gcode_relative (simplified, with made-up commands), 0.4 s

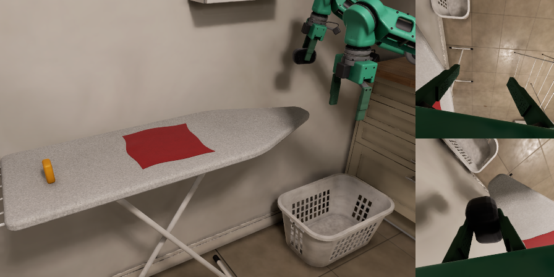R 255 -452 1084, 15 -13 -98, 28 96 -8, 44. L 402 -1 1070, 0 0 -100, 0 100 0, 104. Base. Camera 1050 737 1453, -27 -84 -47, -95 31 0

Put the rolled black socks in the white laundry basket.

T1 G91 G1 X0.0 Y0.0 Z0.0 A0.0 B0.0 C0.0 S43.2
M100 (base) -85.1 4.1 -4.5
